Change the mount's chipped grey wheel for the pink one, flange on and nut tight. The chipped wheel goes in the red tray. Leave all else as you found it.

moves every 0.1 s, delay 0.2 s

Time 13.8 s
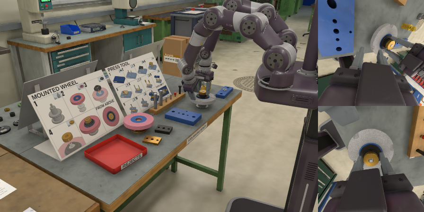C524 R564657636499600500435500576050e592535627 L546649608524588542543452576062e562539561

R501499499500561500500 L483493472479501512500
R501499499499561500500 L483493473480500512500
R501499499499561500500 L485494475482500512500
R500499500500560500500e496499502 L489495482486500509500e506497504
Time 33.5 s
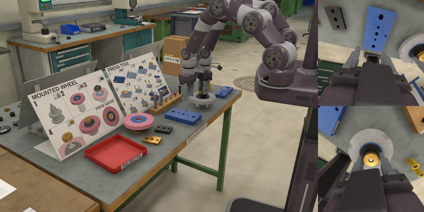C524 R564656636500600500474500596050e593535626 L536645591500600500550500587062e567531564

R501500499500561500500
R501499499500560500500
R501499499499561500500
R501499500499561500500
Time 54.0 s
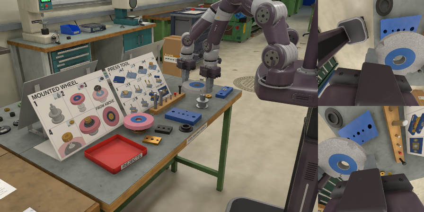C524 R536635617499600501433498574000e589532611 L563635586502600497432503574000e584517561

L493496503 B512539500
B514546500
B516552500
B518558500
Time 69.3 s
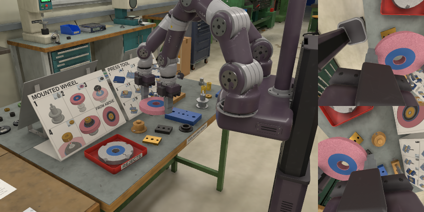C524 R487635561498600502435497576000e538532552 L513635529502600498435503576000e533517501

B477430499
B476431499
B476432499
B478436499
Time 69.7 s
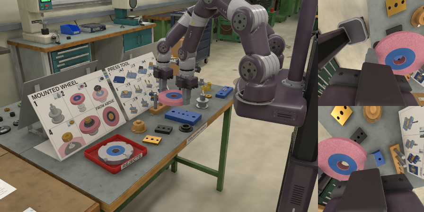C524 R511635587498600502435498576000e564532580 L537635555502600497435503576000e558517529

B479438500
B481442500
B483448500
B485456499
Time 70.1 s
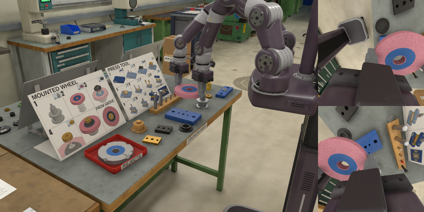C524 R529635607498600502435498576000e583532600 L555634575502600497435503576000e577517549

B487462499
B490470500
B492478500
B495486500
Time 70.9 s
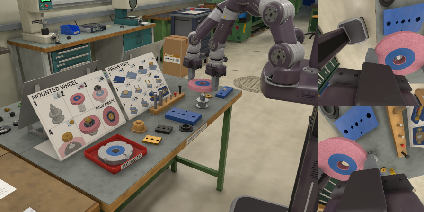C524 R544635623498600501435498576000e597532616 L570634590502600497435503576000e591517564

hold
hold
hold
hold
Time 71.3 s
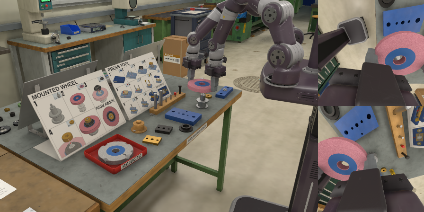C524 R544635622498600502435498576000e597532616 L570635590502600497435503576000e591517564

hold
R507501495498501498500 L494496506503502502500
R509502496498503498500 L495497505503503502500
R513504498498506498500 L495500505503506502500
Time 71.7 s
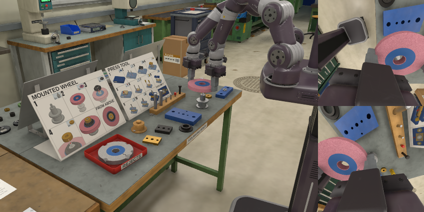C524 R544635622498600501435498576000e597532616 L569635590502600497436504576000e591517564

R515505499499509499500 L495502503503509503500
R518507501499512498500 L495504502503513503500
R521509501498515498500 L495505501503515502500
R522510501498516498500 L494506501503516502500
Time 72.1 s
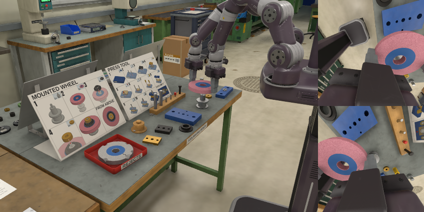C524 R546637624497600502443497582000e598531616 L569637589502600498443503582000e591518564

R521509501499515498500 L493506502503515502500
R519508500499513498500 L494505503502513502500
R517506499499511498500 L494503504502511503500
R513504497498508497500 L495501505502508503500
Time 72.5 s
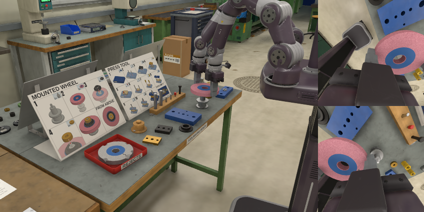C524 R554642626497600501464498593000e600531618 L568641587503600498465503593000e588521565

R510502496498505497500 L496499505503505503500
R507500496499503498500
L496496506
L496496506502500502500
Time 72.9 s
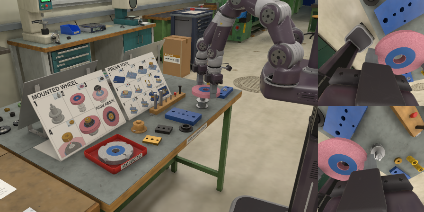C524 R557644627498600501472498596000e600531619 L568643587502600498472502596000e587522565

hold
hold
R503499500 L497496511
R504499506 L498497518
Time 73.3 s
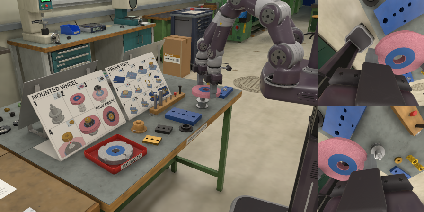C524 R557644627498600502472498596000e600531619 L568643587502600498472503596000e587522566

R504500517 L498498528
R504501526 L498499537
R505502532 L498499543
R504502534 L499499546
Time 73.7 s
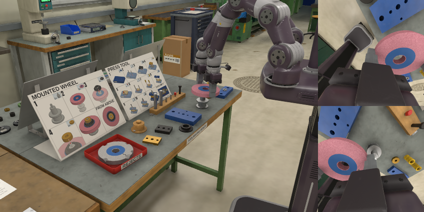C524 R557644635498600501472498596000e600532624 L568644595502600497472503596000e588525570

R505502534 L499499546
R504503531 L499500543
R504507524 L499504536
R504512515 L498509527
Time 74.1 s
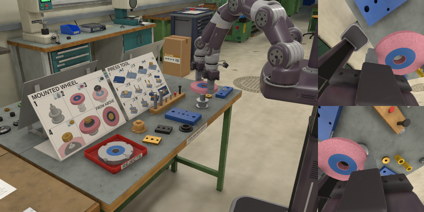C524 R557646649498600501472498596000e601534631 L568645609502600497472504596000e589529576

R504516505 L498513517
R503517498 L498514510
R503514495 L498510507
R504509494 L498505505
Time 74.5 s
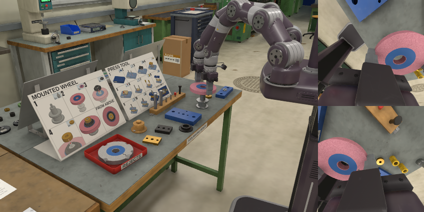C524 R558651657498600501472498596000e600539637 L568651616502600497472503596000e589537582

R503503494 L497500506
hold
R503499494
hold
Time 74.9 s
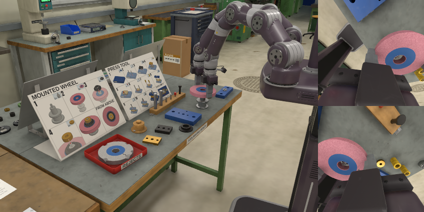C524 R558655657498600502472498596000e598543637 L568655616502600498472503596000e588540583

hold
L498495505
R504499493
R504501493 L498497504
R504503493 L498499504
R503506493 L498503504
R503509494 L498506505
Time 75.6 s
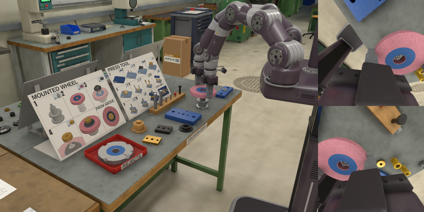C524 R558656656498600501472498596000e598543637 L569655616502600498473503596000e588540583

R503512494 L497508505
R503513494 L497510506
R503513494 L497511506
R503513494 L498510506
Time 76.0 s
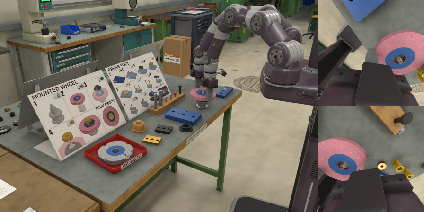C524 R558660656499600501472498596000e597546638 L569660616502600498473503596000e588543584

R503510494 L497507506
R503507494 L497503506
L497499506
hold
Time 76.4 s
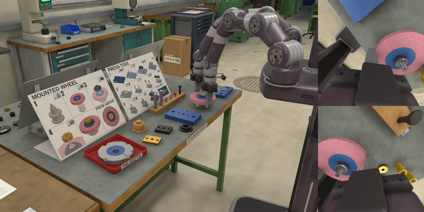C524 R558665656499600501472498596000e596551638 L569665616502600498472503596000e587548586

hold
R503502496 L498500503
R502501498 L498499501
R501497501 L500495497
R501492505 L500489494
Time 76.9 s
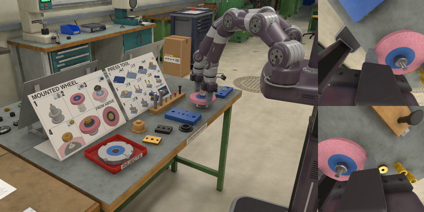C524 R558666656499600501472498596000e595552638 L569665616501600498472502596000e587548586

R501483506 L498480490501501501500
R506477506500502500500 L495476486
R515478509500506500500 L486480478500503500500
R525485514500509500540 L476488469499505500540
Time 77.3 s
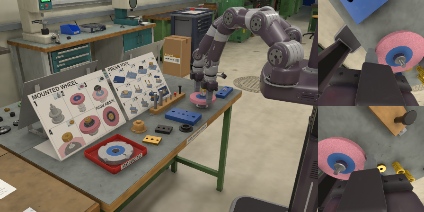C524 R558662658499600500473500596000e597548640 L568660613500600500473500596000e587541582

R531497519500511500540 L469496463499506500540
R533507521500512499540 L465500459500507500540
R530518520500511499524 L464501457500507500527
R524524516500508500500 L465502456499507500500
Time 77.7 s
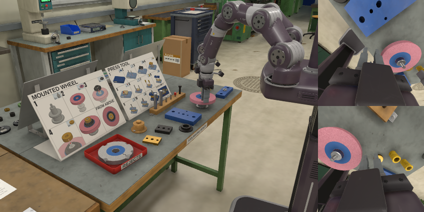C524 R569658665499600500486500599043e603543645 L557656601500600500480500598046e579537573

R515522510500505500500 L466506457499507500500
R509516506501503500500 L468510459500507500500
R504508502501502500500 L470516461500506501500
R502502500 L474521464499505501500
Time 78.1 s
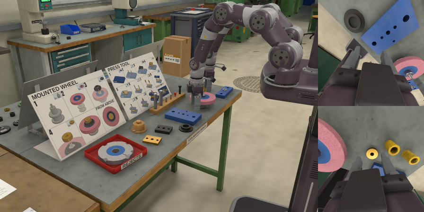C524 R577667671499600499496500600058e605549651 L543657583501600500490500600064e568539562

L481518473499504501500
L488511483
L495505492500501501500
hold
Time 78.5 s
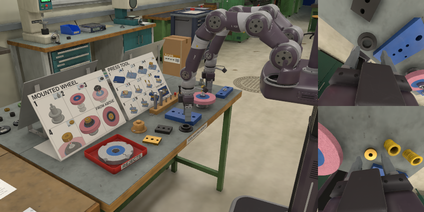C524 R577668671499600500498500600058e605549651 L533665570501600500497500600064e561545555

hold
hold
hold
hold
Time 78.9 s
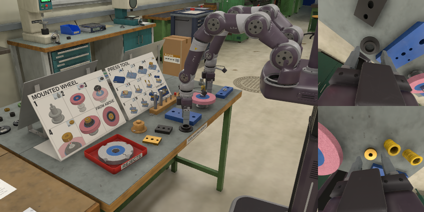C524 R577668672499600500497500600058e605549651 L532666569500600500498500600064e561546555

R501500500 L500500500
R501500501
L501499500
hold
hold
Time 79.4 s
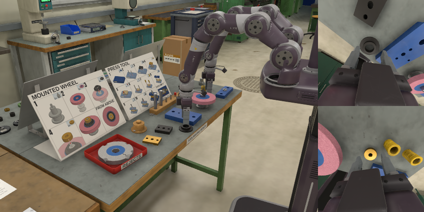C524 R577669672499600500497500600058e605550651 L532666569500600500498500600064e561546555

R502500498 L501501498
R502502498500500499500 L502504497
R502507497 L503508497
R502512497 L503512497
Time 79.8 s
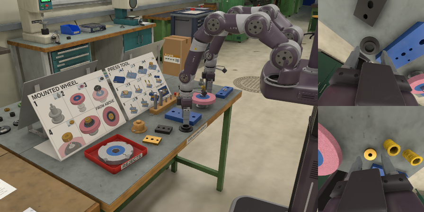C524 R578669672500600500498500600058e605550651 L533666569500600500498500600064e561546555

R503515498 L502516497
R502516499 L502517498
R501513499 L501513499
R501508499 L501509500
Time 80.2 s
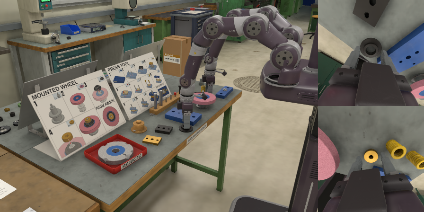C524 R578674671501600500497500600058e604554652 L533672568500600500498500600064e560550555

R501503500
hold
L501499499
R500499499500500500460 L501499499500500500460
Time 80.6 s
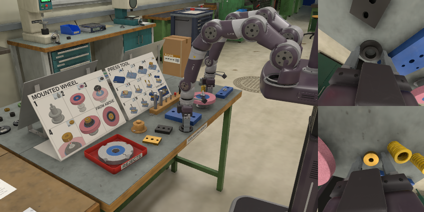C524 R578678671500600500497500600058e603557652 L533676568500600500498500600064e559554556

R500499499500500500460 L501499499500500500460
R501499499500500500460 L501499499500500500460
R501499499500500500490 L501499499500500500490
R501499499500500500490 L501499499500500500490
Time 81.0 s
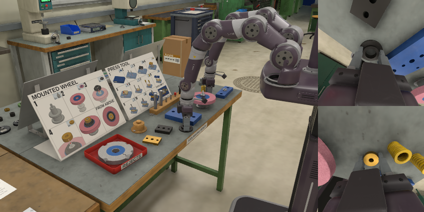C524 R578678671500600500497500600043e603558652 L533676568500600500498500600047e559554556

R501499499500500500490 L501499499500500500490
hold
hold
L500499500
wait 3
R501493500 L501493499
R501486500500499500500 L501484499
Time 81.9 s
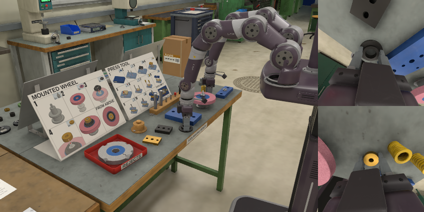C524 R578678671501600500497500600043e603558652 L533676568500600500498500600047e559554556

R501475500500496501500 L501471501
R501468500500490501500 L504462505
R502467502500478500500 L508460514
R503471503500467499500 L512463523
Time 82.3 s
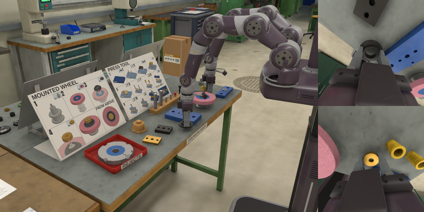C524 R578669671500600500491500600043e605550651 L534666569500600500498500600047e561545555

R502475505500458500500 L515467532
R503477505500453500500 L517470539
R503478506501452500500 L519476542500502500500
R504477505501451500500 L520482544500505500500
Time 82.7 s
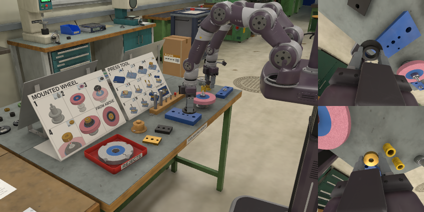C524 R579660673500600500446500584043e607543651 L538653579500600500498500600047e567537559

R503478504500453500500 L521489545501508500500
R503480504500457500500 L522495547501511499500
R502486503500468500500 L522498548501512499500
R501490502501479500500 L522499548501512500500
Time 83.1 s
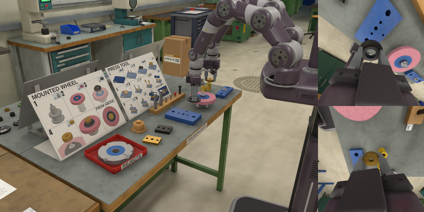C524 R580651675500600500405500530043e611536650 L546647598500600499506501600047e576533568

R501495500501490500500 L522499548501512500500
R501497499500497500500 L522498548501512500500
L521498546501512500500
R500498499500500500500 L520499543501512500500
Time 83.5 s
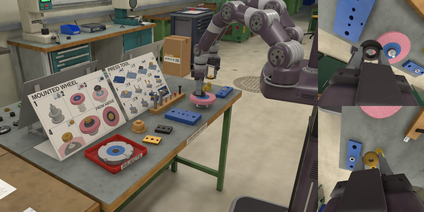C524 R581648676500600500400500504043e612534650 L555647618500600499524501597047e582538579

L516499533501509500500
L510499521501505500500
L505498510501503500500
hold
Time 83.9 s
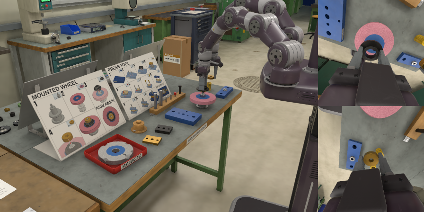C524 R580648677500600500400500504043e612534650 L562647635500600499538501593047e589545588

hold
hold
hold
hold
L501498498
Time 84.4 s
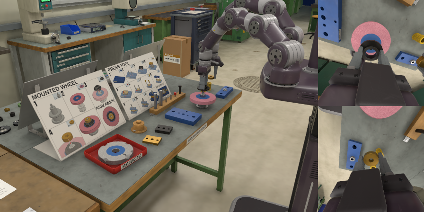C524 R580648676500600500400500505043e612534650 L563647636500600500539500592047e589546589

R501498498
hold
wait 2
R500498499500494500500 L501499498
R500498499500486500500 L500501498501499500500
